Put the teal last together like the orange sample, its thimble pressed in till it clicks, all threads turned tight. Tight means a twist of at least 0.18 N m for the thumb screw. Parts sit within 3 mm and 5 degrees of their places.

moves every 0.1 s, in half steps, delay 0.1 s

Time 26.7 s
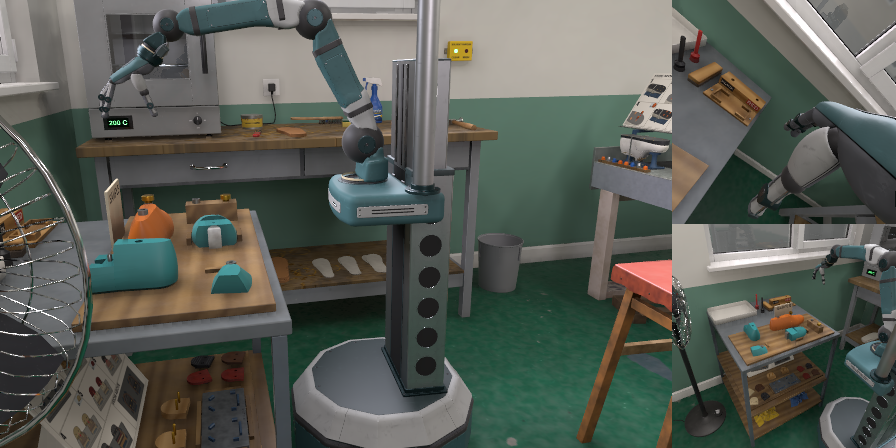C516 R370522597500600500401500485096t515488623i521606624m504606625e485466619

hold
B500500502
B500500506
B500500513
B500500521
B500500527
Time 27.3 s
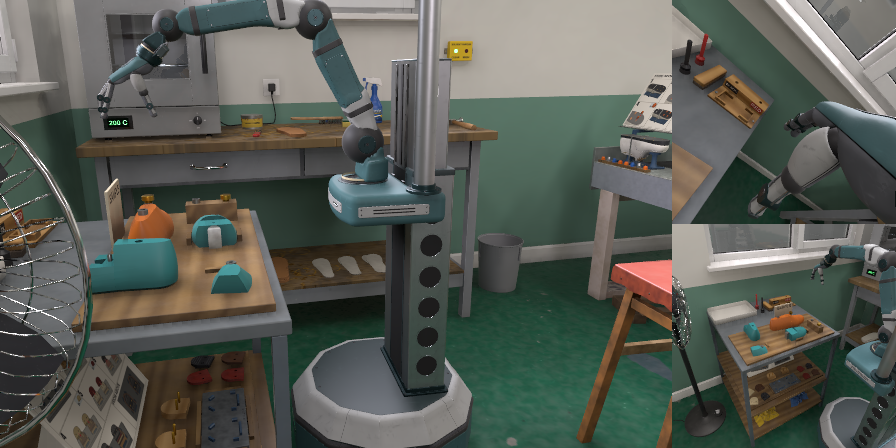C516 R371522592500600500402500482096t515488623i521606624m504606625e485466618

R500500498 B500500533
B500500539
B500500545
B500500550
B500500556
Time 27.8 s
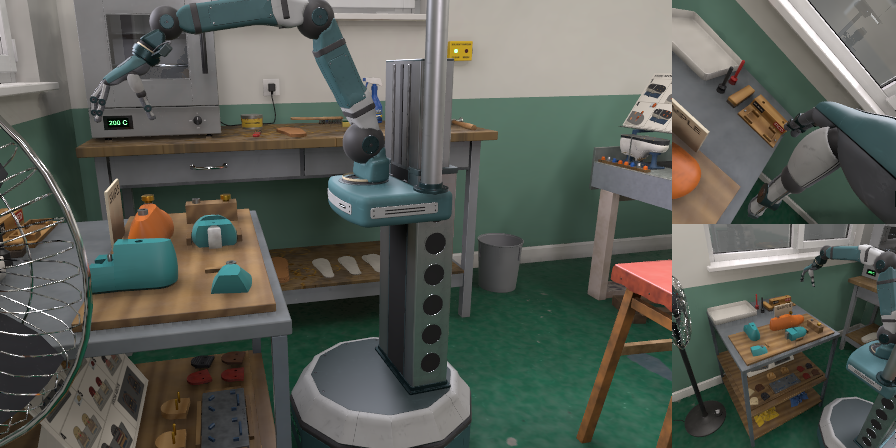C516 R377522569500600500405500468096t515488623i521606624m504606625e487466612

B500500561
R502500498 B500500565
B500500569
B500500573
B500500576
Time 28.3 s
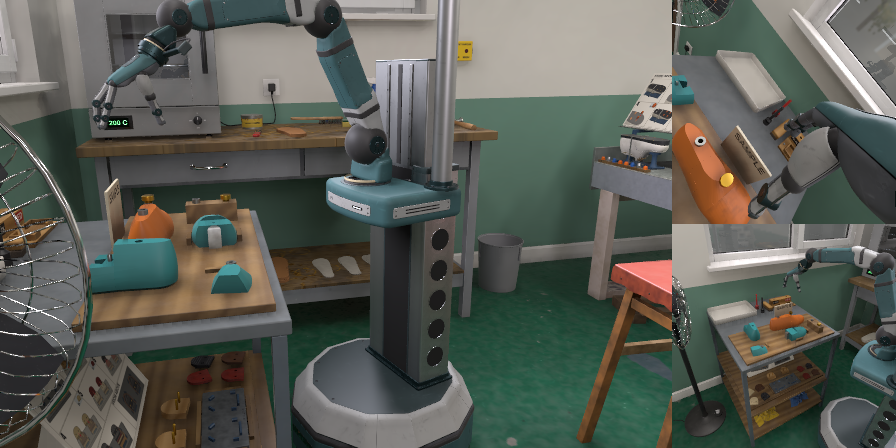C516 R396522534500600500416500446096t515488623i521606624m504606625e492466602

B500500579
B500500581
R500498498 B500500583
B500500584
B500500586
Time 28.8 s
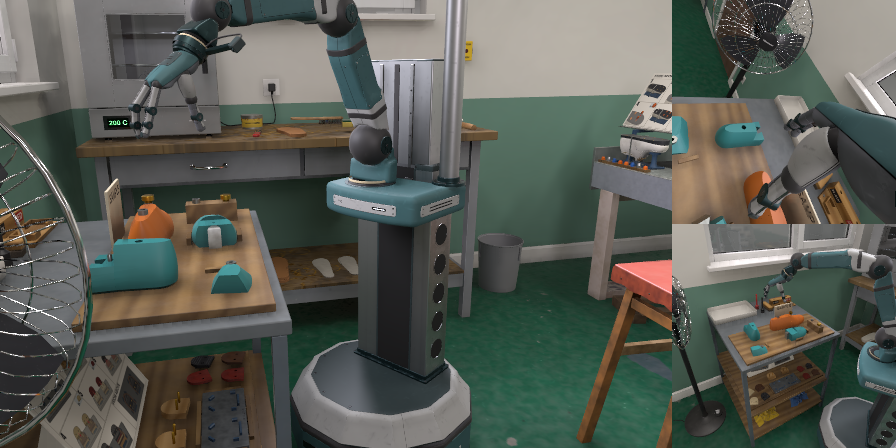C516 R430521497500600500436500423096t515488623i521606624m504606625e501466591

B500500586
B500500585
B500500584
B500500583
B500500582
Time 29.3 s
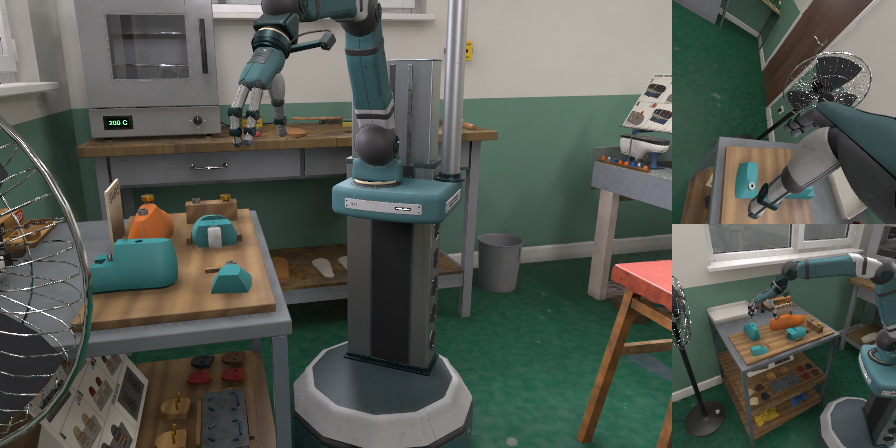C516 R476521471500600500463500407096t515488623i521606624m504606625e513466583

B500500579
B500500576
B500500573
B500500570
R500500500 B500500565
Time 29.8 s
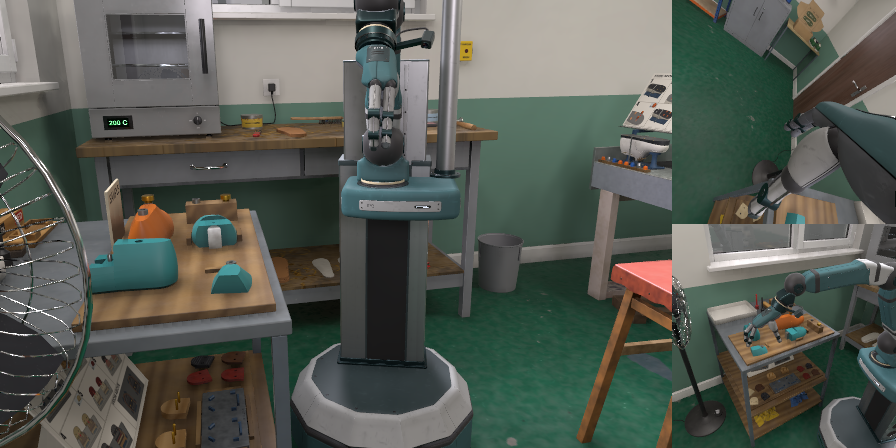C516 R523521461500600500491500400096t515488623i521606624m504606625e527466579

B500500559
B500500555
R500500500 B500500550
B500500544
R498500502 B500500538
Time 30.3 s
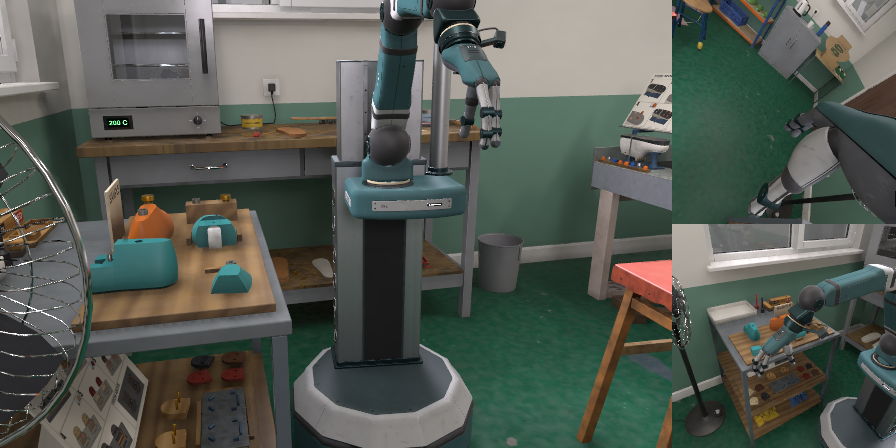C516 R557521463500600500512500401096t515488623i521606624m504606625e537466579

B500500532
R500500500 B500500526
B500500519
B500500513
R498500500
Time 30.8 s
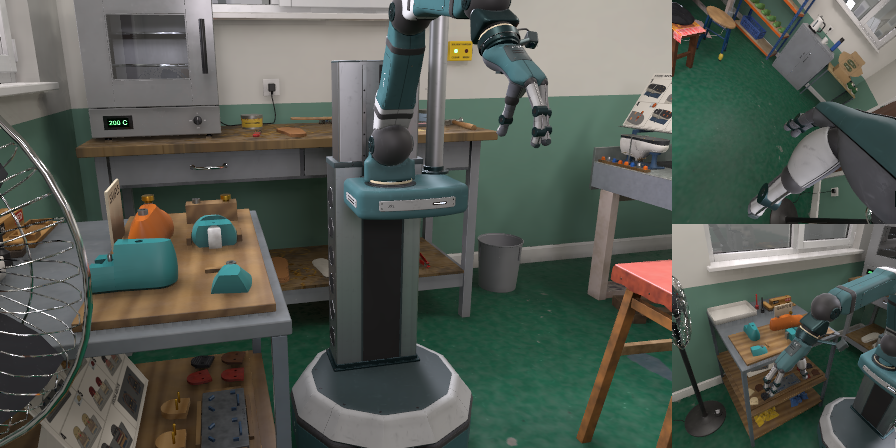C516 R574522467500600500522500403096t515488623i521606624m504606625e543466580

B504500501
B514500500
B526500500
B538500500
B548500500
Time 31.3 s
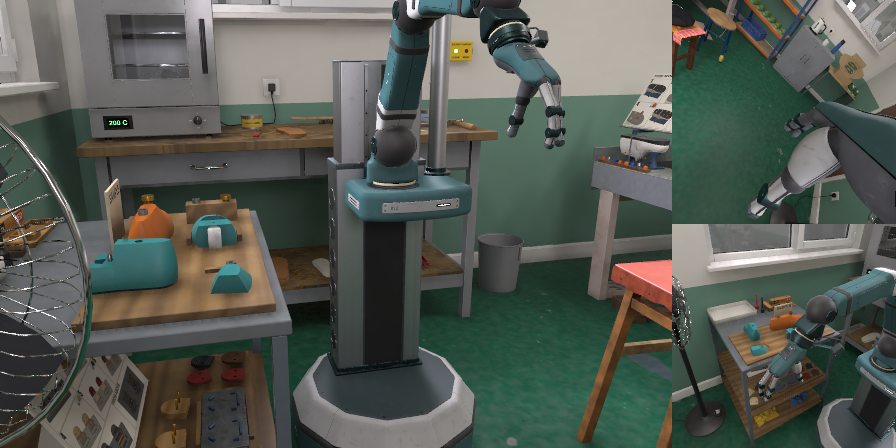C516 R576521459500600500523500403096t515488623i521606624m504606625e545466575

B556500500
B562500500
B565500500
B564500500
B562500500
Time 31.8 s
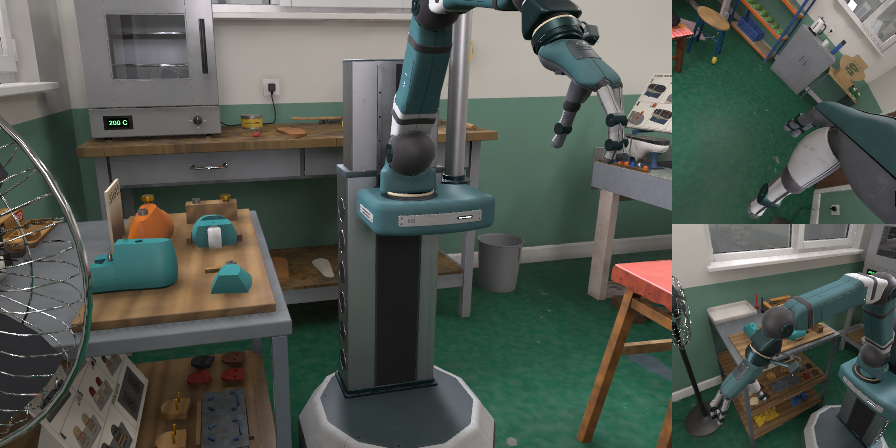C516 R584522428500600500523500403096t515488623i521606624m504606625e551466545

B557500500
B549500500
B539500500
B528500500
B516500500
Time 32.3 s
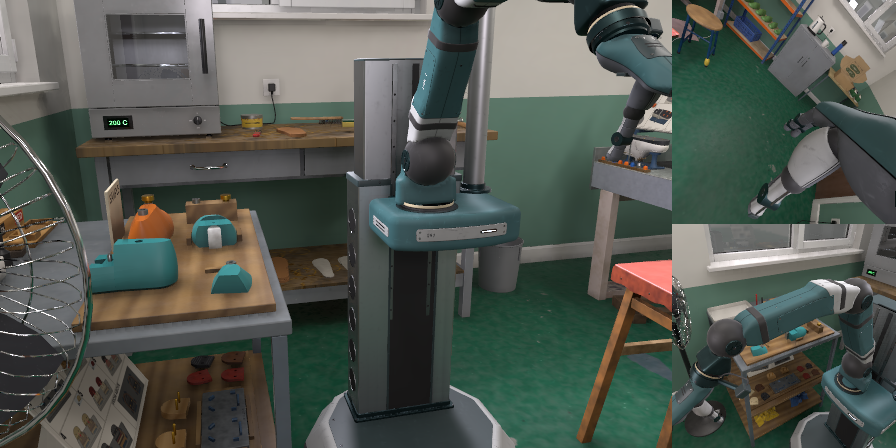C516 R590522402500600500523500403096t515488623i521606624m504606625e558466517

B505500498
B500500491
B499500480
R498500498 B500500468
B500500457
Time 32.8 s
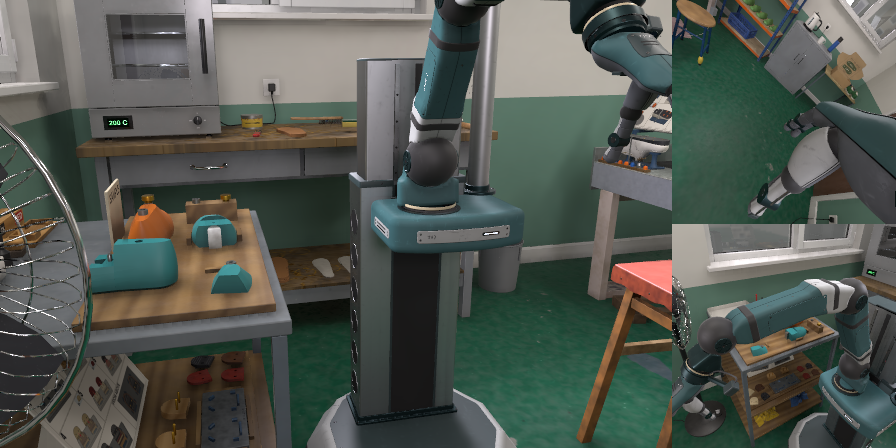C516 R584522398500600500519500402096t515488623i521606624m504606625e558466513

R498500500 B500500448
R498500500 B500500440
R498500500 B500500433
B500500428
B500500424
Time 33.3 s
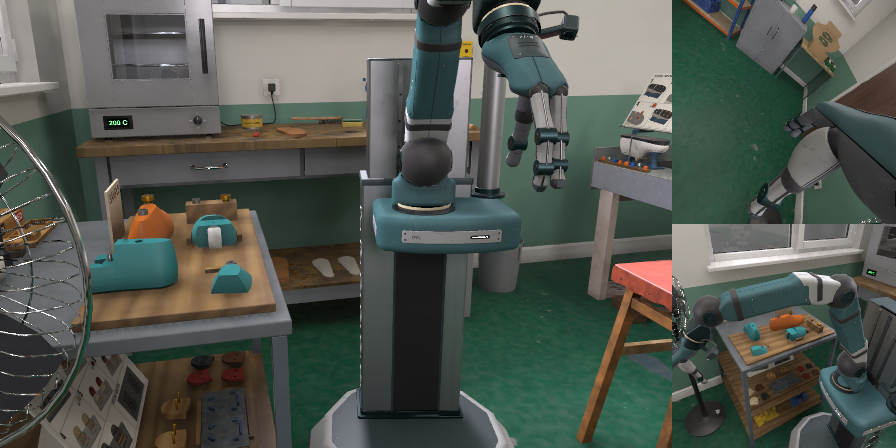C516 R547522394500600500497500400096t515488623i521606624m504606625e548466512

B500500422
B500500421
R498500502 B500500422
B500500425
B500500430
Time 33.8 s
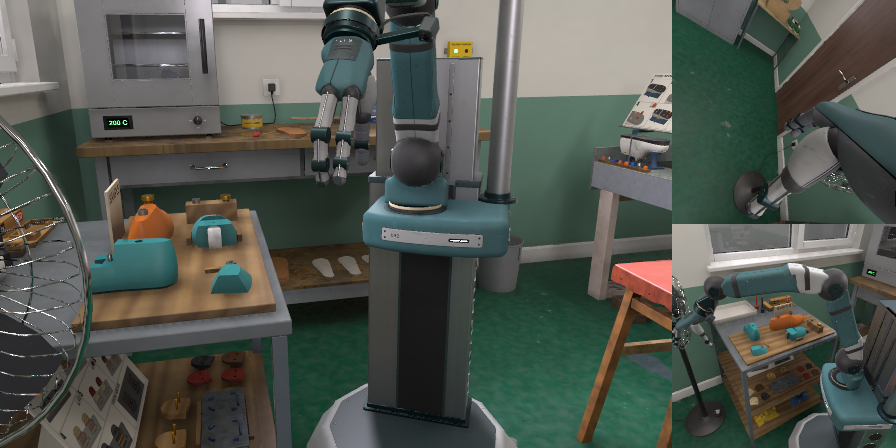C516 R500522402500600500468500405096t515488623i521606624m504606625e534466514

B500500437
B500500444
R500500500 B500500453
R502500498 B500500462
B500500474
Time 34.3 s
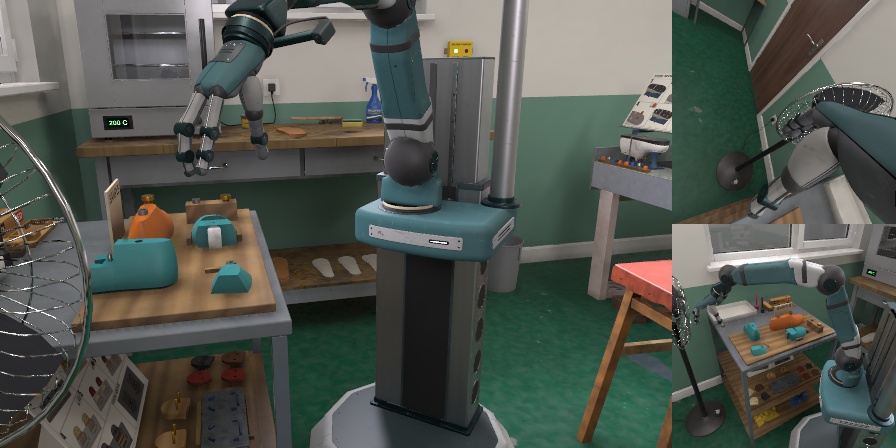C516 R467522415500600500449500414096t515488623i521606624m504606625e524466518

B500500485
R502498500
hold
R500500500
hold
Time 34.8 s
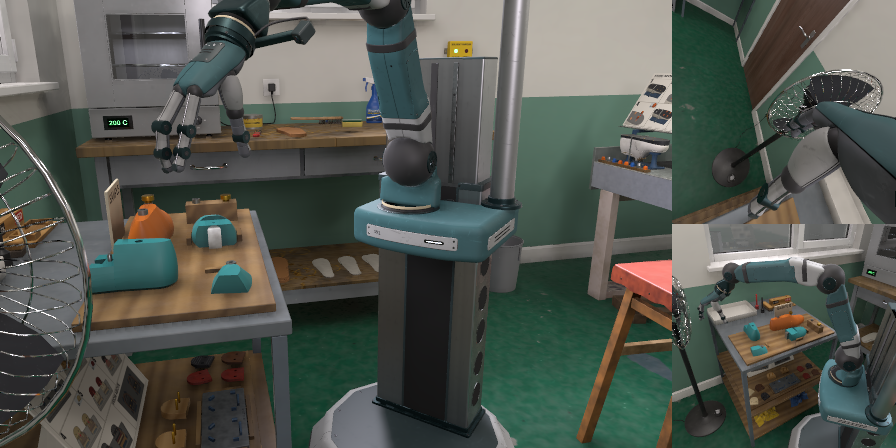C516 R462521418500600500446500416096t515488623i521606624m504606625e522466520

hold
hold
hold
Ri501500500
Rm501500500
Ri502500500m502500500
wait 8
Re500492500
Re500486500
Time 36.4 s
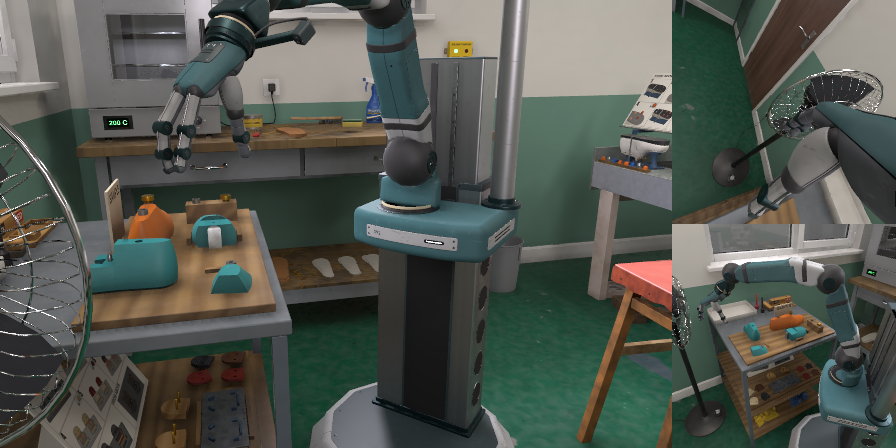C516 R462522418500600500446500416096t515488623i523606624m506606625e522466519

R500502500e500484500
Re500484498
Re498482498
Re498480498
Re498478498
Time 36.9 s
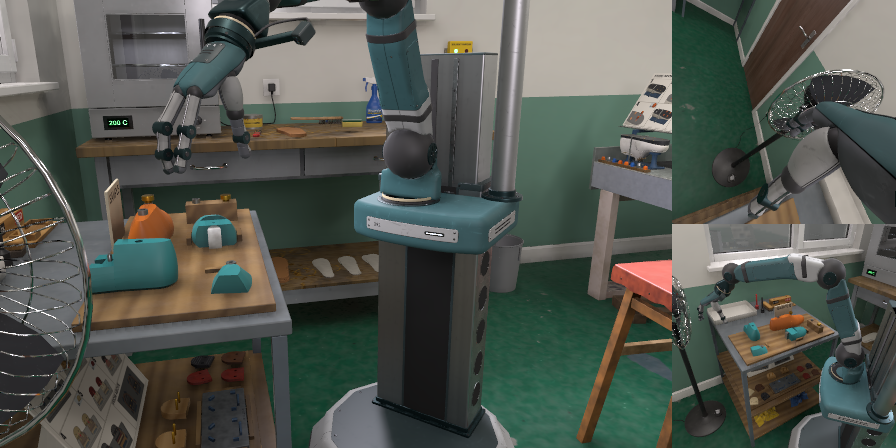C516 R462522418500600500446500416096t515488623i523606624m506606625e522462519

Re498474498
Re498472498
Re497470495
Re497470495
Re497468495
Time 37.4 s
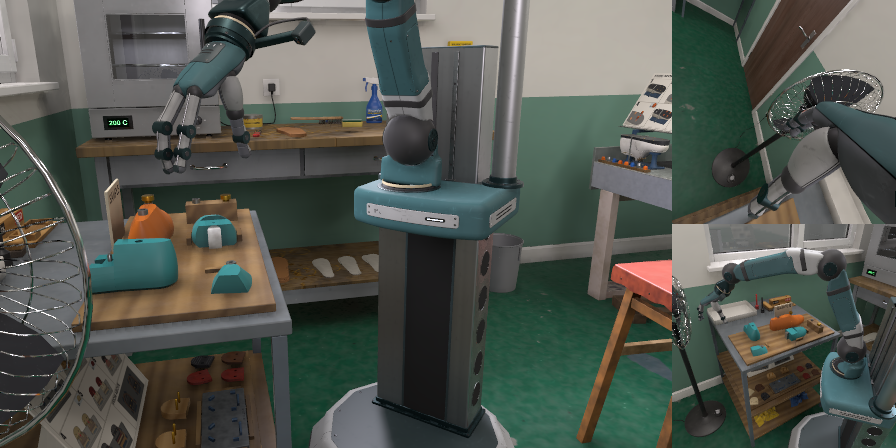C516 R462522418500600500446500416096t515488623i523606624m506606625e522455518

Re495466493
Re495464493
Re495464493
R500502500e494464491
Re494464491
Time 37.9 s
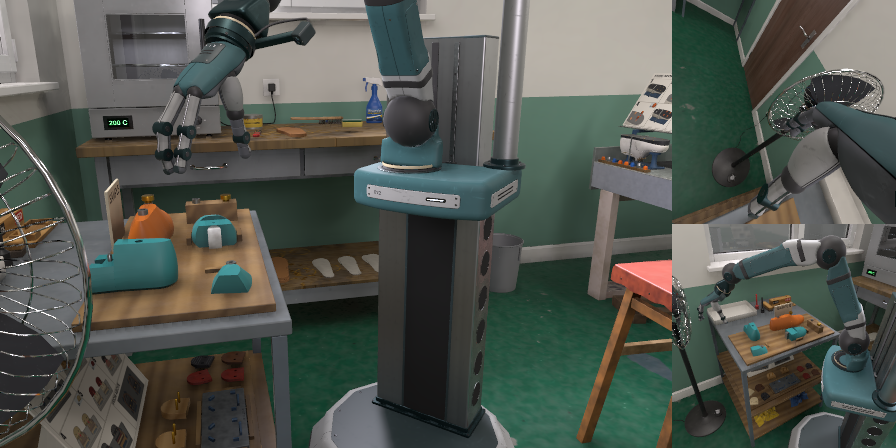C516 R462522418500600500446500416096t515488623i523606624m506606625e520446517

Re494464491
Re494464491
Re492464488
Re492464488
Re492466488
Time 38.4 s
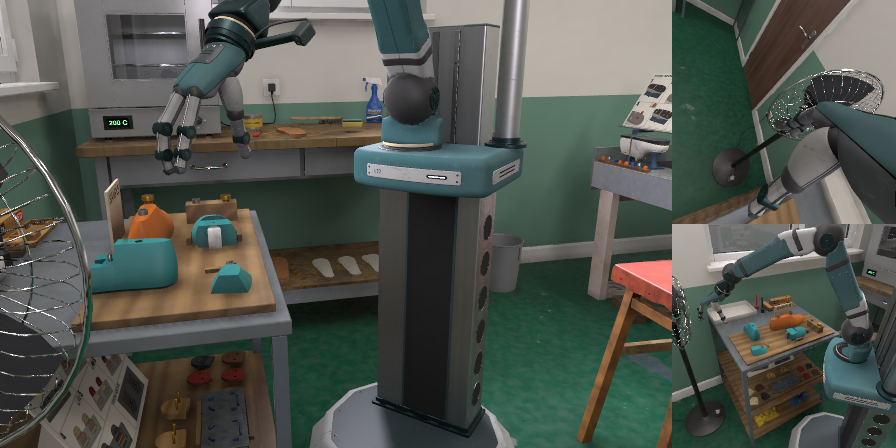C516 R462522418500600500446500416096t515488623i523606624m506606625e519436514

Re492468488
Re492468486
Re490468486
Re490468486
Re490470486
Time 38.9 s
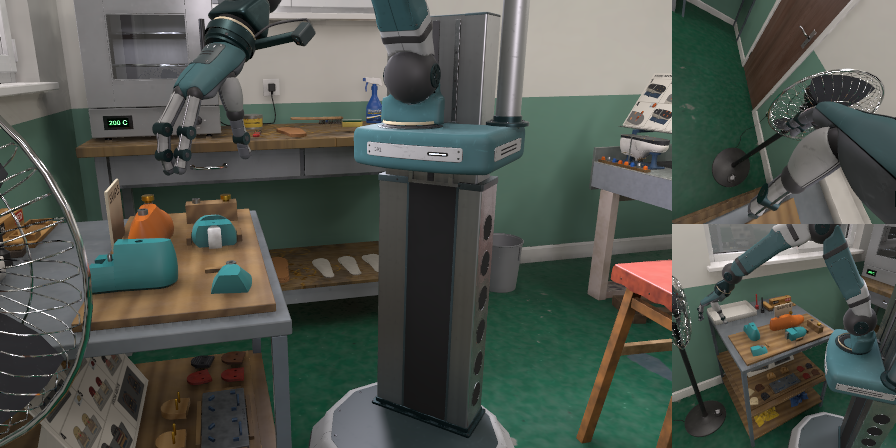C516 R462522418500600500446500416096t515488623i523606624m506606625e516427510

Re490470486
Re491470484
Re489470484
Re489472484
Re489472484
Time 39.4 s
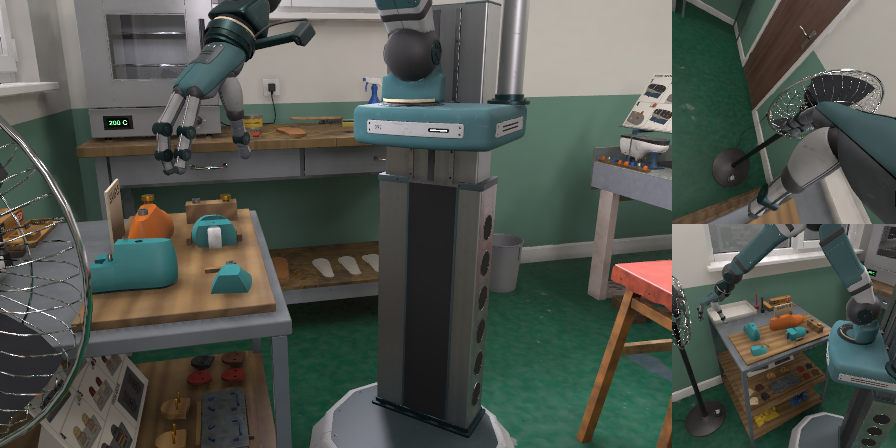C516 R462522418500600500446500416096t515488623i523606624m506606625e513419506

Re489472484
Re489472484
Re489474484
R500498500e489476484
Re489476484
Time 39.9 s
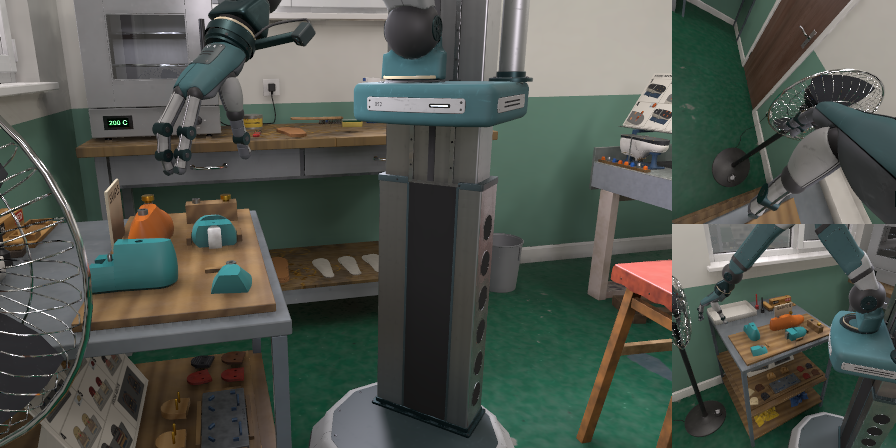C516 R462522418500600500446500416096t515488623i523606624m506606625e510412501

Re489478484
Re491482484
Re492484488
Re492486488
Re494486491
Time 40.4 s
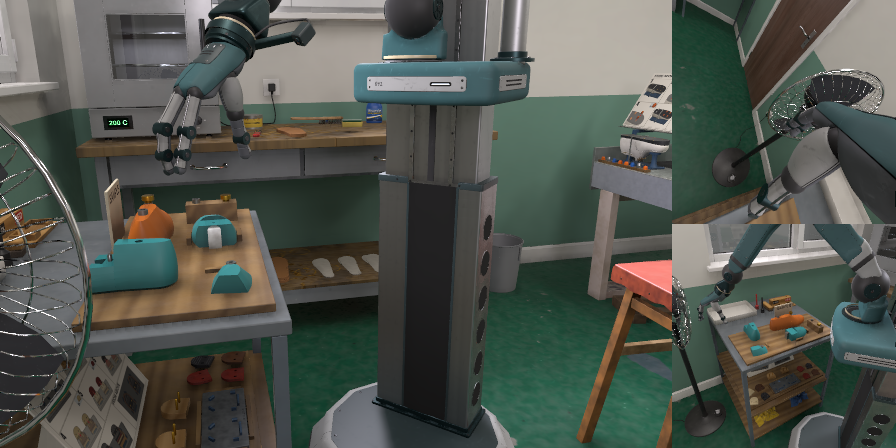C516 R462522418500600500446500416096t515488623i523606624m506606625e508406497

R500498500e494488491
Re495490493
hold
Re497494495
hold
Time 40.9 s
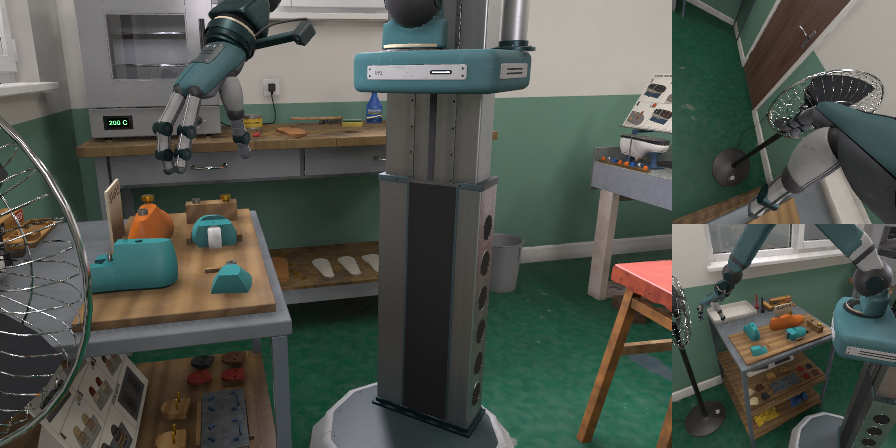C516 R462522418500600500446500416096t515488623i523606624m506606625e506404495

Re497494495
hold
hold
hold
hold
R486492508496496509500t500503501i500496501m500499500
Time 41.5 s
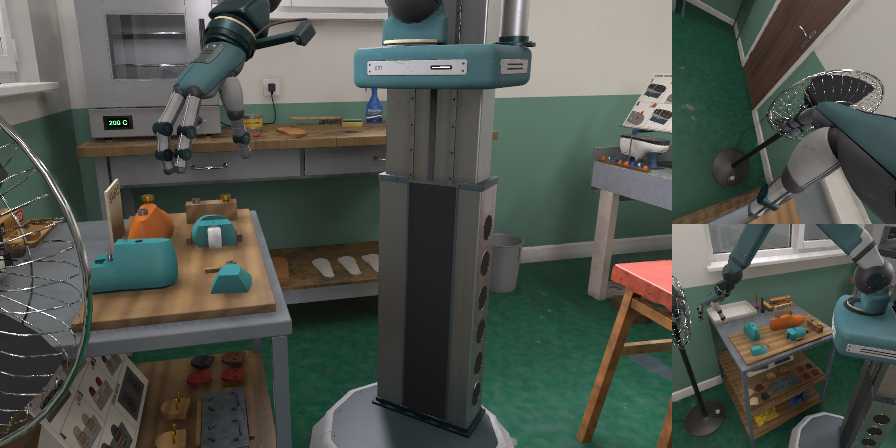C516 R462522418500600500446500416096t515488623i523606624m506606625e506403494

R469486514494490519500t500513503i500491503m500493501
R448482529491484535500t500504501i500495501m500497500
R431482542489480547500t500499500i501501500m500498500
R423490553493480556500t500495499
R421504560499482559500
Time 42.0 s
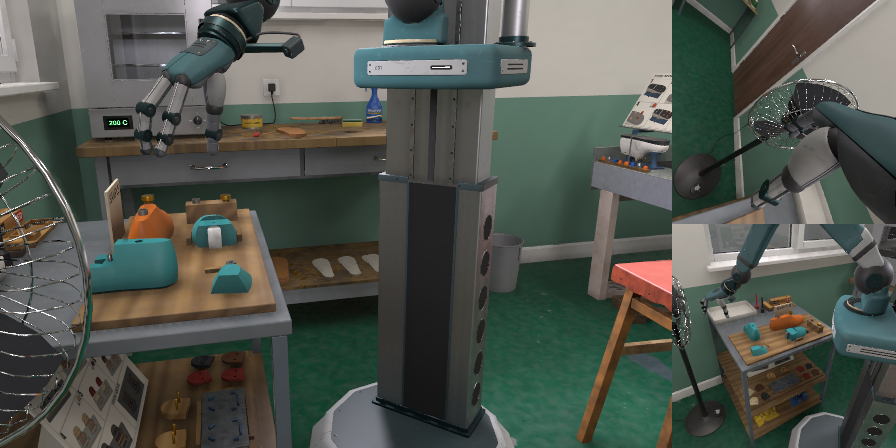C516 R451518424477597492458483411092t515494625i523598627m506602626e503401497

R421524571505486558500
R425544582512490555500
R433562587517492550500
R443576587522494543500
R451586584526496535500
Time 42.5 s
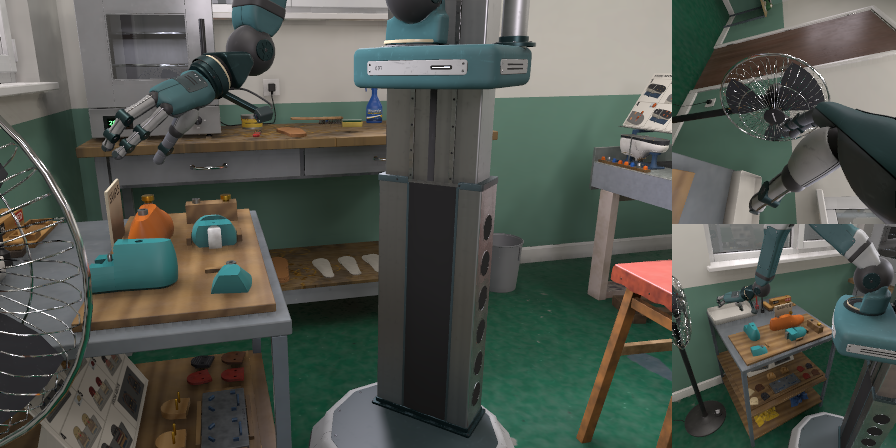C516 R430525443433574492482474405096t515491624i524603625m506602626e491410498

R458594580527498528500
R463600576528498524500
R468600571526498521500
R477580557519500516500
R487552538512500510500
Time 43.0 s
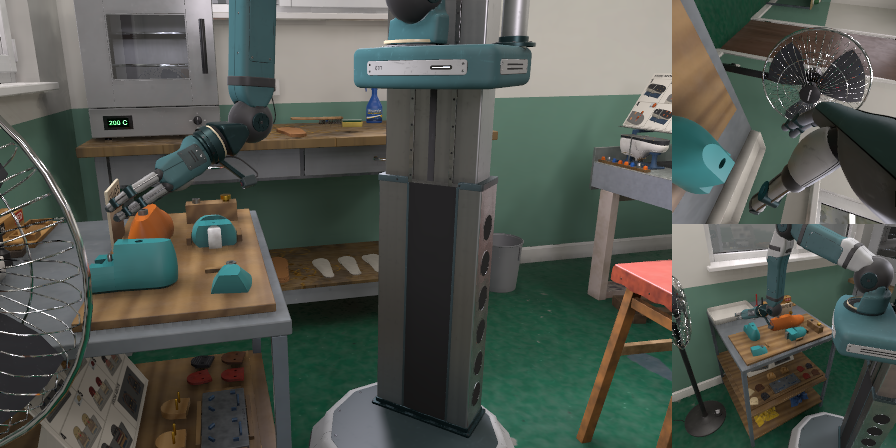C516 R419550464416554506489494401096t515491624i524603625m506602626e475432498

R494526519507500505500
R497508506
hold
hold
R498530502
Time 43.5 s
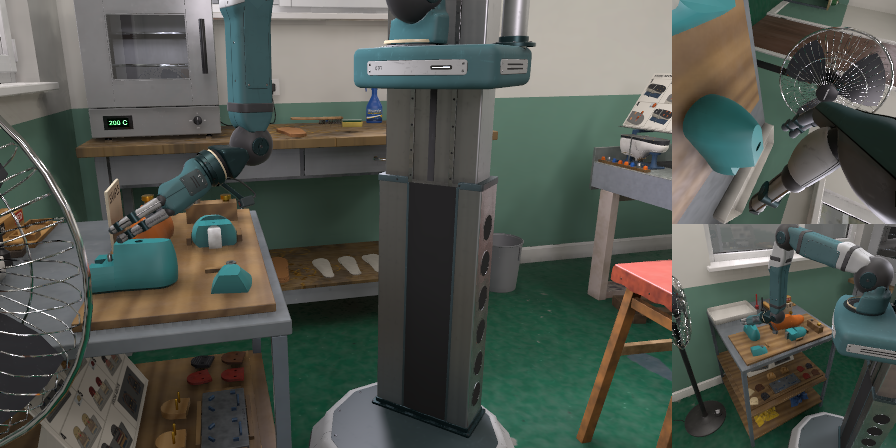C516 R417557469414549509490500401096t515491624i524603625m506602626e472440499

R496560501
R496570499
R498564500
R502552500
R502538500t500505500i500497500m500496500
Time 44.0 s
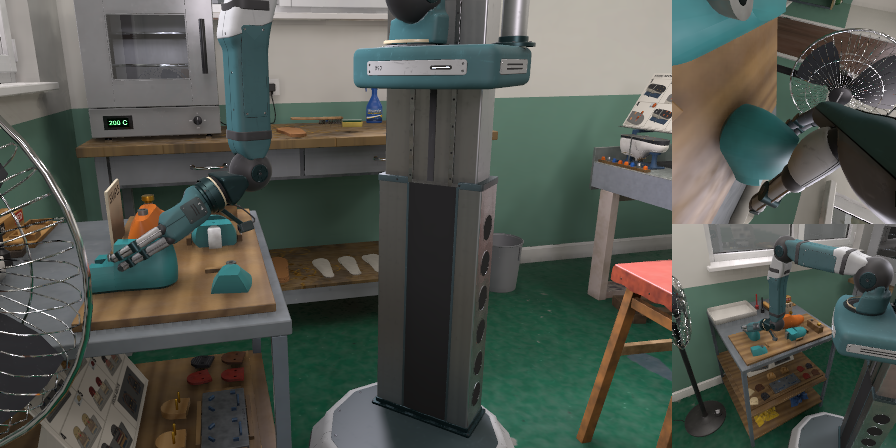C516 R416571469414550509489500401096t515491624i524603625m506602626e470453498

R502520498
R502506498t500505500i500497500m500496500
R502500500t500505500i500496500m501496500
Rt500505500i500496500m501496500
Rt500505500i500496500m500495500
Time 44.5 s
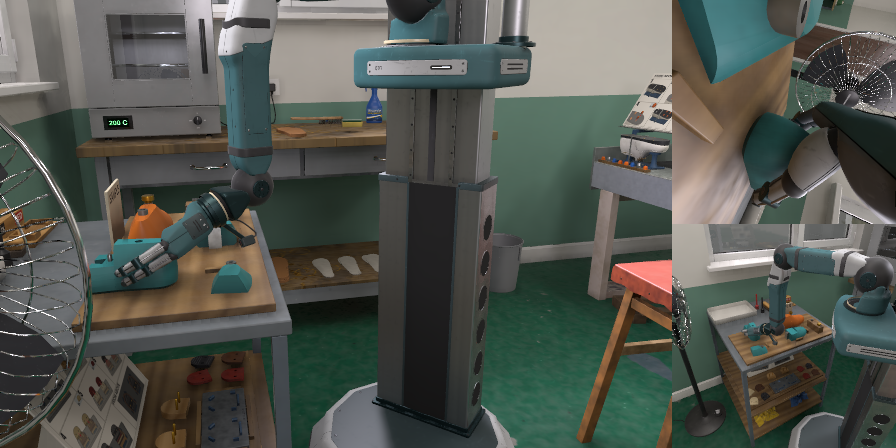C516 R416576469414550509489500401085t515498624i524598626m506598626e470458498

Rt500505500i500497500m500495500
Rt500505500i500496500m500495500
R500500500t500505500m500495500
Rt500505500i500497500m500495500
Rt500505500i500497500m500495500
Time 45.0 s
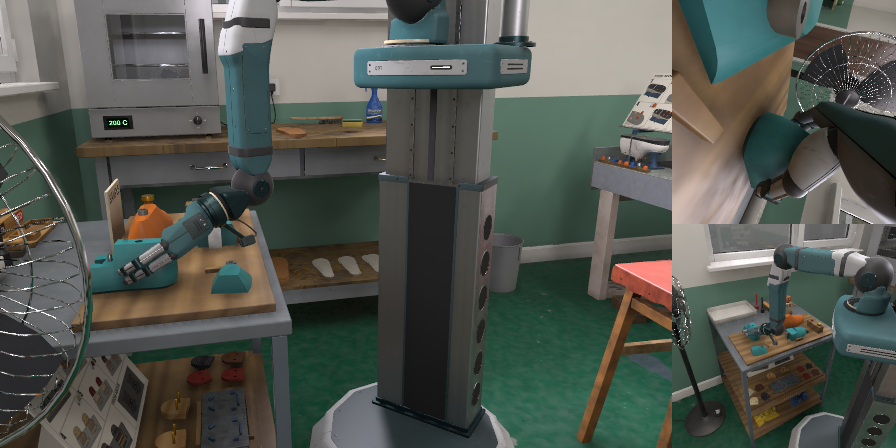C516 R416576469414550509489500401071t515505624i524591626m507590626e470458498

Rt500504500i500497500m500499500
Rt500504500i500496500m500501500
Rt500499500
Rt500501500i500501500m500498500
Rt500506500i500499500m500496500
Rt500510500i499497500m500494499
Rt500511499i499495500
R498500500499502496500i499495500m500494499
R496496499496508479500t501510499i500494500
